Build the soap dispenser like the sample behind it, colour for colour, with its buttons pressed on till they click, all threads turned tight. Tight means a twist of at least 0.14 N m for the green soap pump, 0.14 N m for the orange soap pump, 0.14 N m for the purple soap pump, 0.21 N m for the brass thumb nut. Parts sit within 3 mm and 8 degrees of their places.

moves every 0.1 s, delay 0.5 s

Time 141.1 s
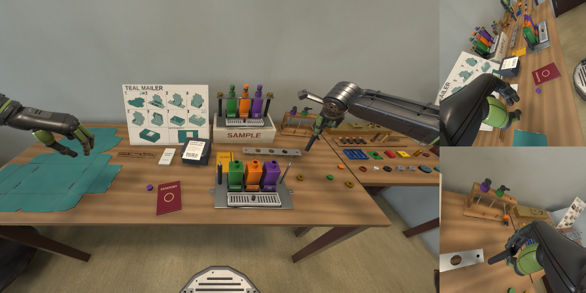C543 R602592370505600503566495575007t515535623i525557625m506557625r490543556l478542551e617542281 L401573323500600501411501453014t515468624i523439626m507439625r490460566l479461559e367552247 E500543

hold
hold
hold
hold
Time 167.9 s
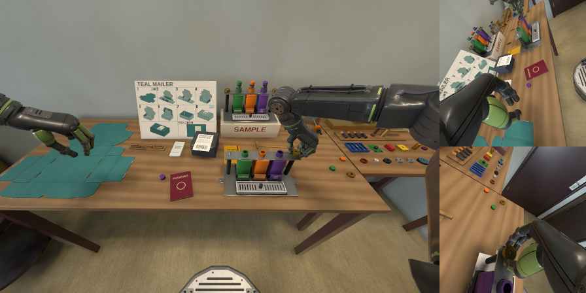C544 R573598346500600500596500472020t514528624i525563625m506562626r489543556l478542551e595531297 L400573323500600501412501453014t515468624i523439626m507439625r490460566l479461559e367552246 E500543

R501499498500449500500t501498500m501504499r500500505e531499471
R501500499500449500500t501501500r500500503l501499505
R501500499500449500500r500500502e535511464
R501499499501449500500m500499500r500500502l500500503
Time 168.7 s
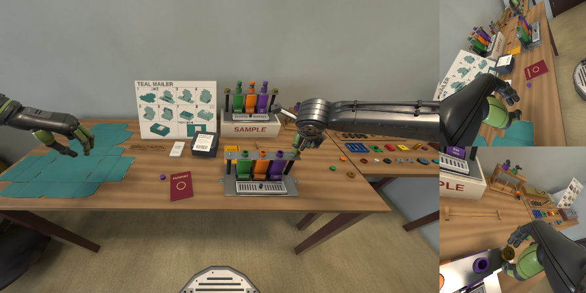C544 R573596346500600500565500576036t515521624i524572625m506573625r490541561l478540556e613529281 L400573323500600501412501453014t515468624i523439626m507439625r490460566l479461559e367552246 E500543

R501500500500463500500r500500501
R501499500501463501500r500499501
R501499500501463501500l500499501e501513503
R501499500500462500500
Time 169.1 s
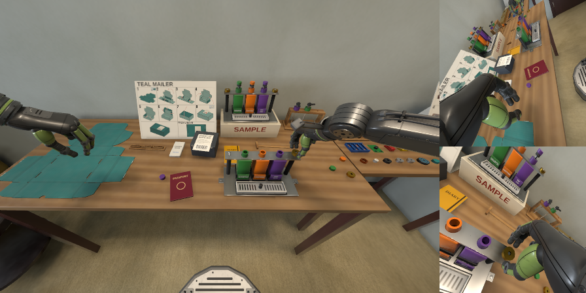C544 R572596346500600500498500600035t515522624i524572625m506572625r490541564l478540558e624536267 L400573323500600501412501453014t515468624i523439626m507439625r490460566l479461559e367552246 E500543

R501500499500459499500
R500499499501456500500
R500500499500453500500
R500500499500451500500e478502536
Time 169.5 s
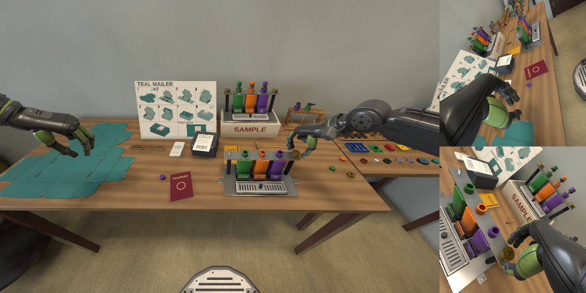C544 R573596346500600501445499584035t515522624i524572625m506572625r490540566l479540559e627541263 L400574323500600501412501453014t515468624i523439626m507439625r490460566l479461559e367552246 E500543

R500499500500449500500
R500498500501448500500
R500500499500448500500e464499537
R501502499500449499500
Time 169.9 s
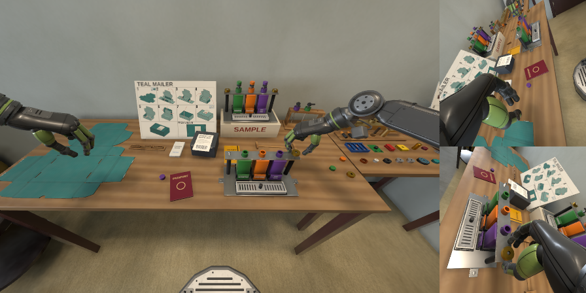C544 R573596346500600501406500535035t515522624i524572625m506572625r490540566l478539560e625545269 L400573323500600501412501453014t515468624i523439626m507439625r490460566l479461559e367552246 E500543

R501501499500462499500
R501500498500483499500
hold
R502499499
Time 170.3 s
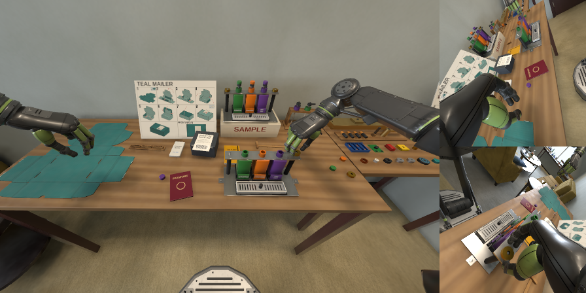C544 R573595346499600501408499460035t515522624i524572625m506572625r490540566l478539560e613546286 L400573323500600501411500453014t515468624i523439626m507439625r490460566l479461559e367552246 E500543

hold
hold
hold
hold
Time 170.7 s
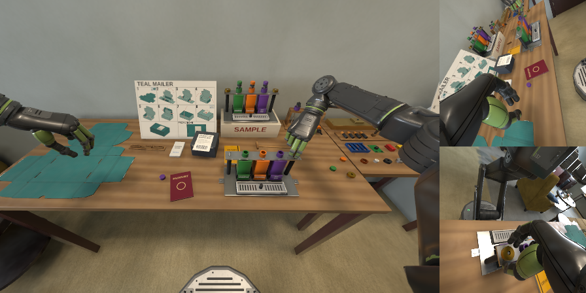C544 R573596346499600500434500425035t515522624i524572625m506572625r490540566l478539560e603546295 L400574323500600501412501453014t515468624i523439626m507439625r490460566l479461559e367552245 E500543

R501500499
hold
hold
R501500499t500501500i500499500m500499500
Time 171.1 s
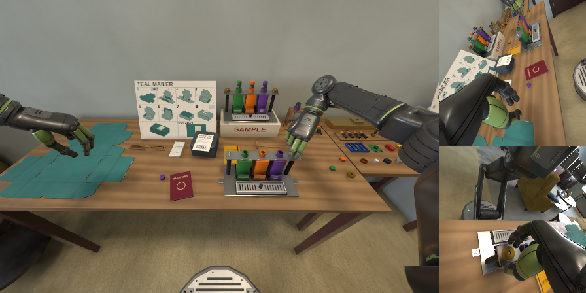C544 R573596346500600500434500425035t515522624i524572625m506572625r490540566l478539560e602546296 L400573323500600501412501453014t515468624i523439626m507439625r490460566l479461559e367552246 E500543

R501503498t500505500i500495500m500496500
R501505498m500496500
R501503498500499500500t500504500i500495500m500496500
Rt500504500i500495500m500496500
R500500499t500499500i500495500m500496500
R500500499500504500500i500499500m500495500
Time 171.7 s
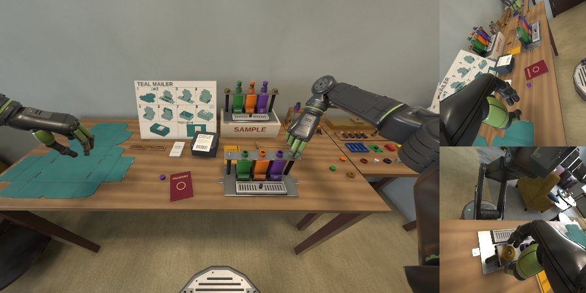C544 R573597346500600500434500425034t515522624i524571625m506571625r490540566l478539560e602546296 L400573323500600501412501453014t515468624i523439626m507439625r490460566l479461559e367552246 E500543

R501500499501522500500t501511498i499496499m500497499r500500499l501501499e515497489
R502499500501541500500t502523494i498491497m500493497r500500497l501500497
R502498499500550500500t503530489i498486495m499489494l501500497
R501499499500552501500t503527490m499487494r500500497l501500497e534499463
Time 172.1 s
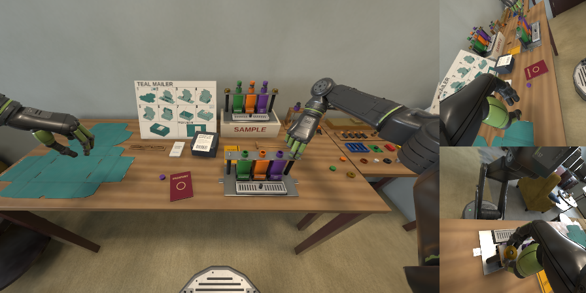C544 R573598346500600500435500424024t515526625i524565626m506566625r490540566l478539560e603547296 L400573323500600501412501453014t515468624i523439626m507439625r490460566l479461559e367552246 E500543

R501498499501552501500t503527490i498484495m499485494r500500497l501500497
R501498499501551501500
R501498499501548501500r500500497l500500498
R501498500501546500500e515491470
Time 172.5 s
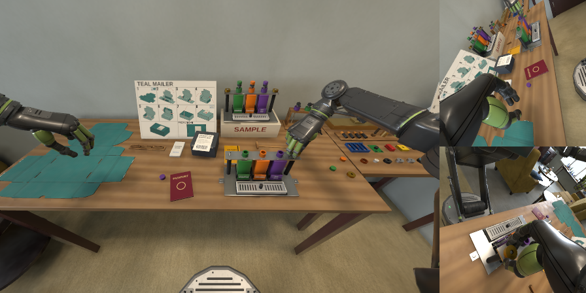C544 R573598346501600501414501449022t515528624i524565626m507566625r490540565l479539559e609546290 L400573323500600501412501453014t515468624i523439626m507439625r490460566l479461559e367552246 E500543

R501498500500543500500t504527490r500501497l500501498
R501498500500539500500
R501498500501537500500e503492490
R501498499501537500500r500501499l500501499
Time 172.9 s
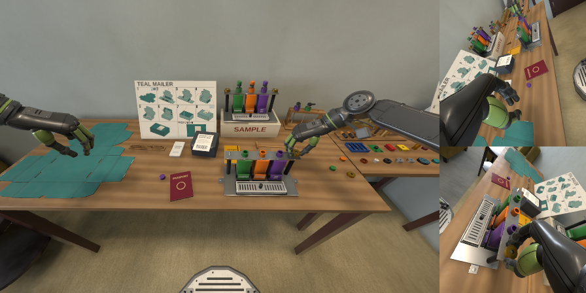C544 R573598346500600500405500532020t514529624i525564626m506565625r490540561l479539555e623546274 L400573323500600501412501453014t515468624i523439626m507439625r490460566l479461559e367552246 E500543

R501498499500537501500e499501502
R501498499500538500500e497506509
R501499499500542500500r500501499l500501499
R501498499500546500500
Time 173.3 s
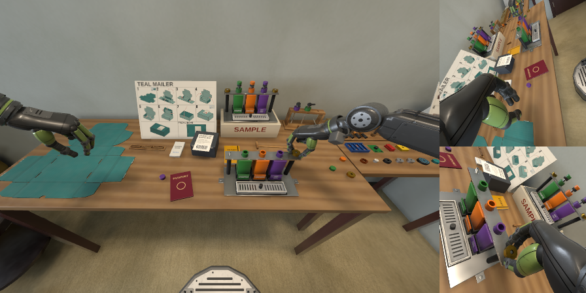C544 R573599346501600500442500581020t515529624i525563626m506565625r490540558l479540553e627543264 L400573323500600501412501453014t515468624i523439626m507439625r490460566l479461559e367552246 E500543

R501498499500549500500
R501499500500551500500r499501499e473486538
R501498499500552500500
R501498499500552500500e466490537
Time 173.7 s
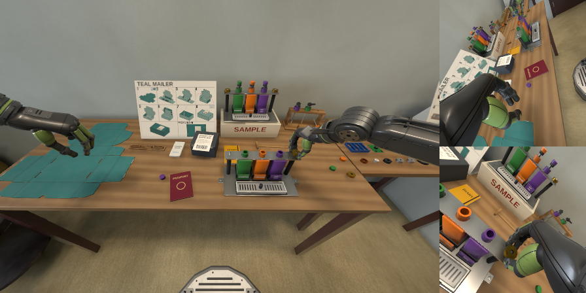C544 R573598346500600500495500600020t515529624i525564626m506565625r490541557l478541552e627543264 L400573323500600501412501453014t515468624i523439626m507439625r490460566l479461559e367552246 E500543

R501499499500551500500
R501498499499551499500e464491530
R501499499499551500500e462482525
R501498499500549500500e467485519
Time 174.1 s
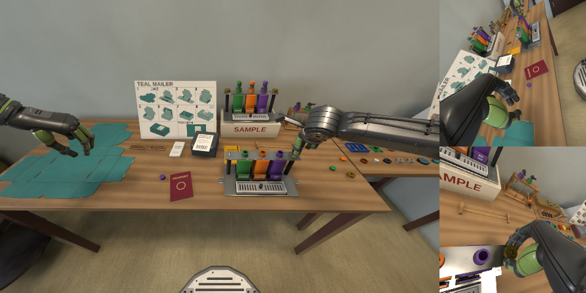C544 R573598346500600500564500577020t515529624i525563626m506565625r490542556l478542551e619539277 L400573323500600501412501453014t515468624i523439626m507439625r490460566l479461559e367552246 E500543

R501498499501532500500
hold
R501498498500501500500
hold
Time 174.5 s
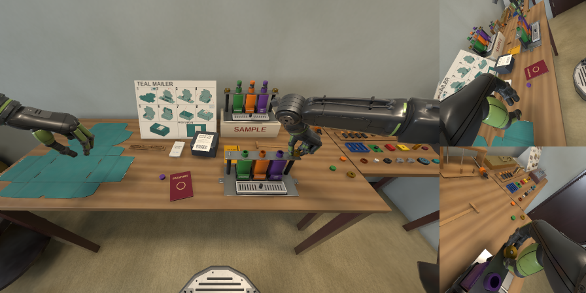C544 R573598346500600499599500510020t515529624i525563626m506565625r489543556l478542551e604535292 L400573323500600501412501453014t515468624i523439626m507439625r490460566l479461559e367552246 E500543

R501498499500500500500t503523492i497488496m500489495
R501497499t501509498i499495499m500496499
R501496499500498500500t500499500i500501500m500501500
R501493499500480500500t500497500i501503500m500503500
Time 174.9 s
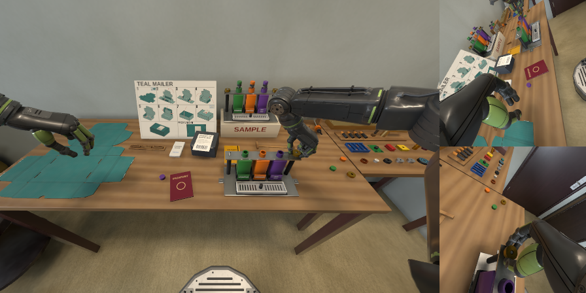C544 R573598346500600500596500472020t515529624i525563626m506565625r489543556l478542551e596532297 L400573323500600501412501453014t515468624i523439626m507439625r490460566l479461559e367552246 E500543

R501492499500460500500t500496500i500504500m500505500e519488482
R501494498500450500500t500493500i500508500m500507500r500498503l500500502e526489476
R501498498500448500500t500495500i499506500m500504500r500498506l501498505e532497472
R501499498500448501500t500498500r500499505l500499503
R501500499500448500500i499500500l501498505e536510466
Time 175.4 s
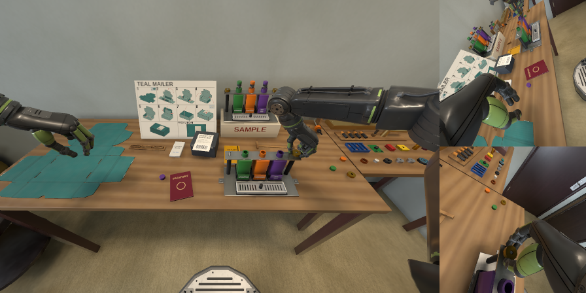C544 R573598346500600500596500474022t515527625i524564626m506566626r489543556l478542551e596532297 L400573323500600501412501453014t515468624i523439626m507439625r490460566l479461559e367552246 E500543

R501500499500448500500r500500502
R501500499500448500500m500499500e532516462
R501499499500451501500r500500502l500500502
R501499499500455501500r500500502
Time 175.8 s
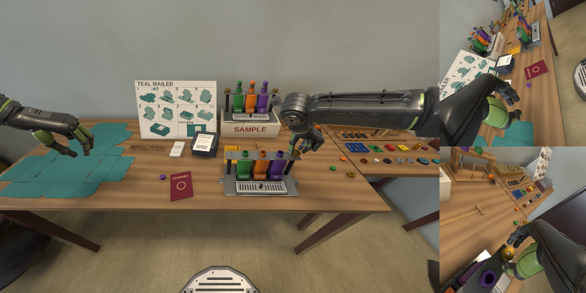C544 R573596346500600500591500541036t515521625i524572626m506573626r490541559l478541553e606528288 L401573323500600501412501453014t515468624i523439626m507439625r490460566l479461559e367552246 E500543

R502499499501458501500r500500502e513511478
R502499499501461501500r500500502
R501499500500462500500
R501500500500462500500
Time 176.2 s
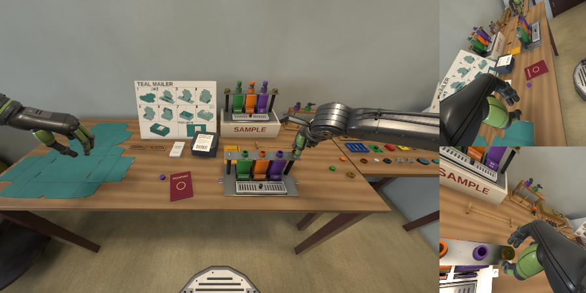C544 R573596346501600500535500594036t515521625i523572626m506572626r490541563l479539558e621534272 L400573323500600501411501453014t515468624i523439626m507439625r490460566l479461559e367552246 E500543

R501499500501463500500
R501499499501462500500
R500500499500459500500
R500500499500456500500
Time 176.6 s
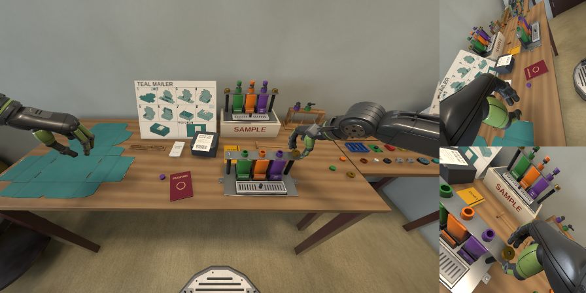C544 R573596346500600501471499596035t515521625i523572626m506572626r490541565l478539559e627539263 L400573323500600501412501453014t515468624i523439626m507439625r490460566l479461559e367552246 E500543

R500499499500453500500
R500499500500450500500e476502537
R500499500501448500500
R500499499501447500500e466500540
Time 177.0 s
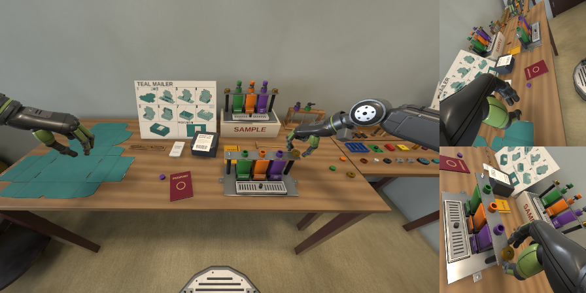C544 R573596346500600501429500571035t515521625i523572626m506572626r490541566l478539559e626542265 L400573323500600501412501453014t515468624i523439626m507439625r490460566l479461559e367552246 E500543

R500501498500447499500
R500502499500448499500e461499533
R501501499500461499500
R501499499500482499500
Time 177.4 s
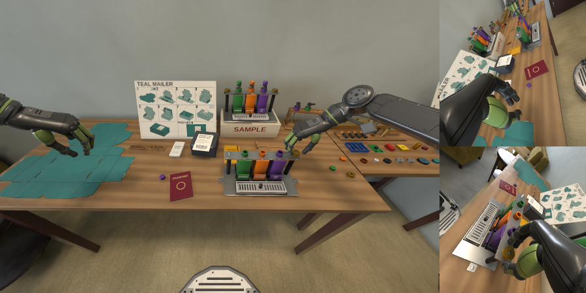C544 R573596346500600500400500501035t515521625i523572626m506572626r490541566l478539559e619545279 L400573323500600501412501453014t515468624i523439626m507439625r490460566l479461559e367552246 E500543

hold
hold
R502500499
hold
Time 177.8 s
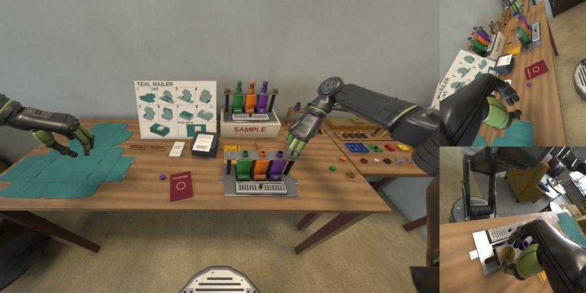C544 R573597346499600500429499429035t515521625i523572626m506572626r490541566l478539559e604545294 L400573323500600501412501453014t515468624i523439626m507439625r490460566l479461559e367552246 E500543

Rt500506500i500493500m500494500
R501503499
R501505499501500499500t500506500i500493500m500494500
Rt500505500i500495500m500494500
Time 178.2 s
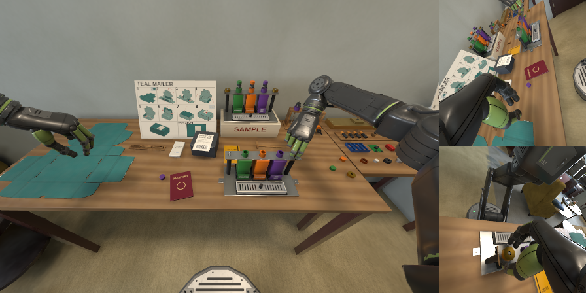C544 R573597346499600500441500419035t515521625i523572626m506572626r490541566l478539559e601545297 L400573323500600501412501453014t515468624i523439626m507439625r490460566l479461559e367552246 E500543

Rt500501499i500497499m500499499
Rt501512496i499492497m500495497r500500499l501500499
R501500500500505500500t502522493i498487496m500490496r500500497l501500497
R502500500500524500500t503529490i498484495m500487495
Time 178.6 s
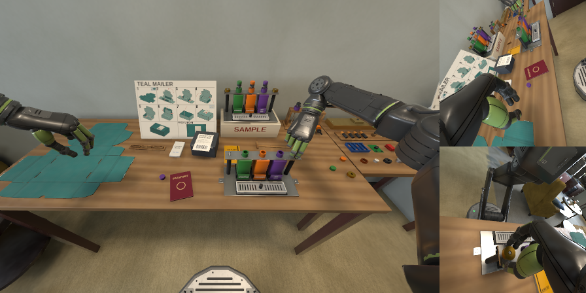C544 R573597346500600500441500419026t515525625i523567626m506567626r490541566l478539559e601545297 L400573323500600501412501453014t515468624i523439626m507439625r490460566l479461559e367552246 E500543

R502499499500543501500t503527490r500500497l501500497e531501474
R502499498500551501500i497483494r500500497
R502499498500553501500t505527490l501501498e536498463
R501499499501553500500m499487494r500501497l500500498
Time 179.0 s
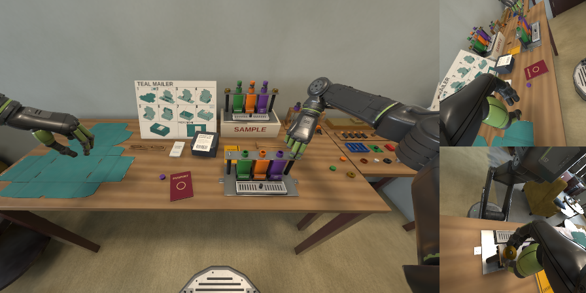C544 R573598346500600501441501419023t515527624i524565626m506565625r490541566l478539559e601545297 L400573323500600501412501453014t515468624i523439626m507439625r490460566l479461559e367552246 E500543

R501499499501552500500
R501499499500550501500t506527490r500501497l500500498e523495462
R501499499500547501500
R501499499501543500500e511490475
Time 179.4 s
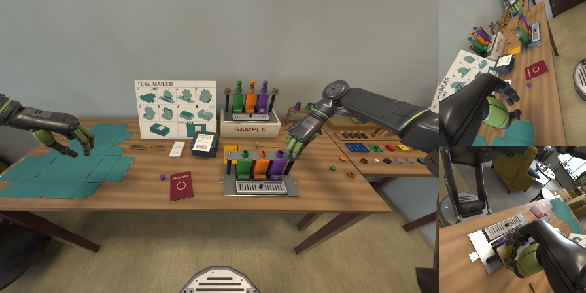C544 R573598346501600500408501461020t513529624i525564626m507564625r490540562l479539556e612546288 L401573323500600501411501453014t515468624i523439626m507439625r490460566l479461559e367552246 E500543

R500499498501539500500r500501498l500501499
R500499498501536500500
R500499499500536501500e503498493
R500499499500536501500t506527490m500488495r500501499l500501499e501505500
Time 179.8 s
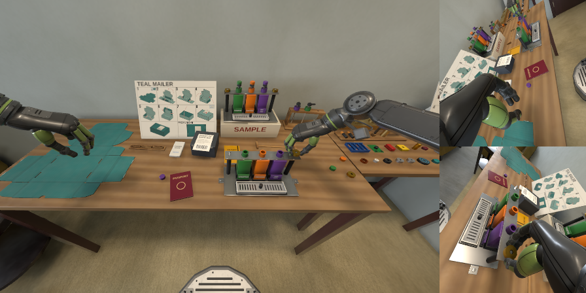C544 R573598346501600500407501536020t514529624i524564626m506564625r490541559l479540553e624544271 L400573323500600501412501453014t515468624i523439626m507439625r490460566l479461559e367552246 E500543

R500499499500537500500e499507506
R500499499500541500500
R500499499500544500500
R499499499500548500500
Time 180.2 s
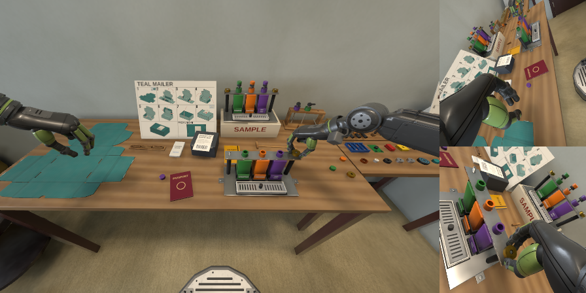C544 R573598346501600501444500583020t514529624i524564626m506563625r490542556l478541552e627541263 L400573323500600501412501453014t515468624i523439626m507439625r490460566l479461559e367552246 E500543

R499499499499551500500
R500499500499552500500e468487541
R500499500500553499500
R500499500500553499500
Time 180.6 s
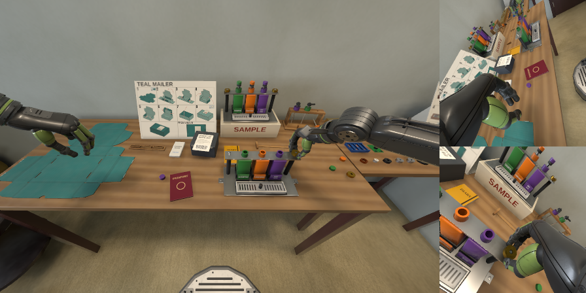C544 R573598346500600500489500599020t515529624i524565626m507563625r490543556l478542551e626542265 L400573323500600501412501453014t515468624i523439626m507439625r490460566l479461559e367552246 E500543

R500499500499553500500e463492533
R500499500499553500500e462484527
R500499500499552500500e462484523
R500499500499537500500
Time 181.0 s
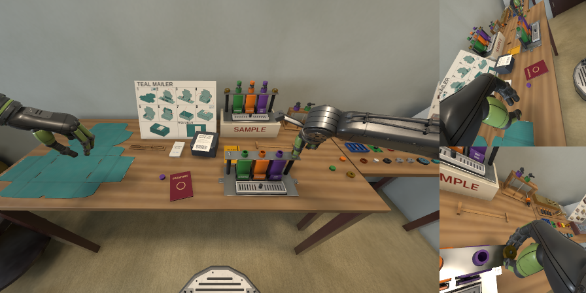C544 R573598346499600500566500575020t515529624i524564626m507563625r490543556l478542551e617538280 L400573323500600501412500453014t515468624i523439626m507439625r490460566l479461559e367552246 E500543

R501498500500516500500
hold
hold
Rt507525491i498485495m499489496
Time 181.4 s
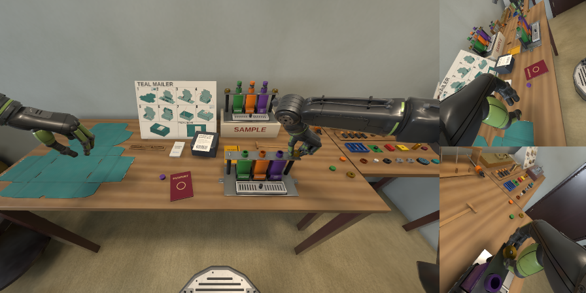C544 R573599346500600501600500506020t514529624i524564626m507563625r490543556l478542551e602534294 L400573323500600501412501453014t515468624i523439626m507439625r490460566l479461559e367552246 E500543

R501496500499497500500t503512497i499493498m500495498
R501493500499478500500t500499500i500501500m500501500e508492492
R501491500500458501500t499498500i499503500m500503500e520488482
R501492499500448501500t500496500i500504500m500504500e528490475
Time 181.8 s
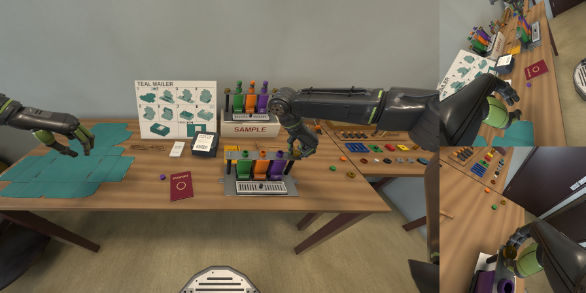C544 R573598346500600501596500473020t514529624i524564626m507563625r490543556l478542551e596532297 L401573323500600501412501453014t515468624i523439626m507439625r490460566l479461559e367552246 E500543

R500497498500447500500t500494500i500507500m500506500r500499502l500499501e532497471
R500499498500447500500t501495500i500505500m500505500r500498506l501498506
R501499499500447500500t501498500r500499505l500499504
R501499499500447500500r500499503l500499503e535513462
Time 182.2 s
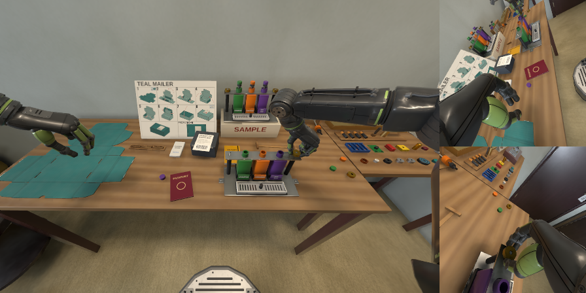C544 R573597346500600500600500495024t514527624i524566626m506565625r490543556l478542551e597531295 L401573323500600501412501453014t515468624i523439626m507439625r490460566l479461559e367552246 E500543

R501500498500448500500r500500502l500500502
R501499499500451501500
R501500499500454501500r500500502l501500502e518514472
R502500499500458501500r500500502
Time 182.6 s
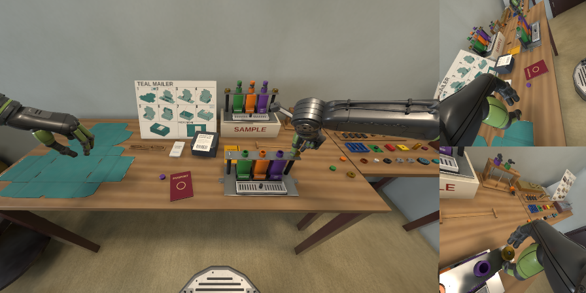C544 R573596346500600500573500569035t515521624i524572626m506571625r490541560l478540554e611530284 L400573323500600501412501453014t515468624i523439626m507439625r490460566l479461559e367552246 E500543

R502499500501462501500r500500502l500500502
R501499500501463500500r500500502l500500502
R501499500500463500500e501512503
R501499500500463500500r500499501e499517509
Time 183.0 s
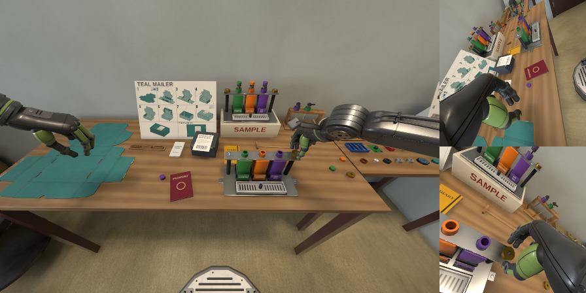C544 R572596346501600500504500600035t515522624i524572626m506572625r490541562l478540557e624537268 L400574323500600501412501453014t515468624i523439626m507439625r490460566l479461559e367552246 E500543

R501500499500461500500r500499501e497520513
R501500499500456500500
R500500499500452500500
R500500500501449500500
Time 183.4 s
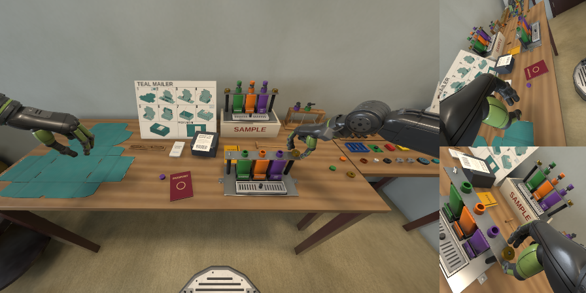C544 R573596346500600501448500586035t515522624i524572626m506572625r490541565l478540559e627541262 L400573323500600501412501453014t515468624i523439626m507439625r490460566l479461559e367552246 E500543

R500502500501449500500
R500501499500465500500
R500500499500486500500
R501499498
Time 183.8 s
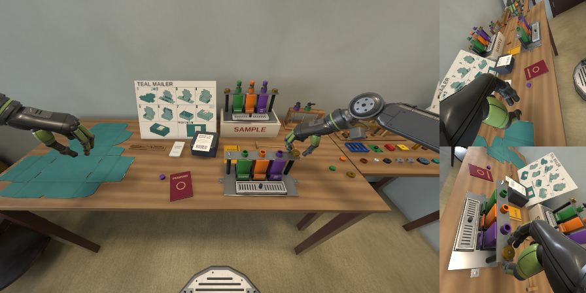C544 R573596346500600500408500540035t515522624i524572626m506572625r490540566l478540560e625548269 L400573323500600501412501453014t515468624i523439626m507439625r490460566l479461559e367552246 E500543

hold
hold
hold
R500502500500500499500t500505500i500494500m500495500
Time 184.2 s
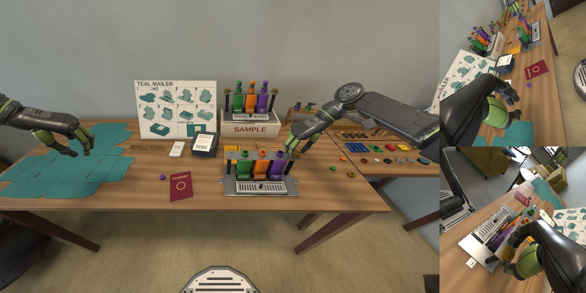C544 R573597346500600500402500481035t515522624i524572626m506572625r490540566l478540560e617550282 L400573323500600501412500453014t515468624i523439626m507439625r490460566l479461559e367552246 E500543

R500504500
R500503500t500505500i500493500m500495500
Rt500504500i500493500m500495500
Rt500504500i500498499m500495500
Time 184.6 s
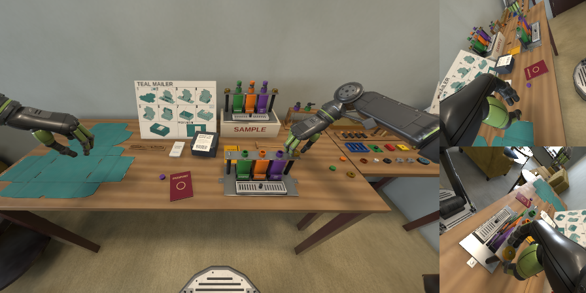C544 R573597346500600501402500481035t515522624i524572626m506572625r490540566l478540560e616550283 L400573323500600501412501453014t515468624i523439626m507439625r490460566l479461559e367552246 E500543

R501500499500503500500t500504499i499495499m500498499
R501500499500522500500t501515496i498490497m500494497r500501498l501500498
R502500498500542500500t502521493i498487496m500491495r500500497
R502499498501549500500t502522493l501500497e524495463
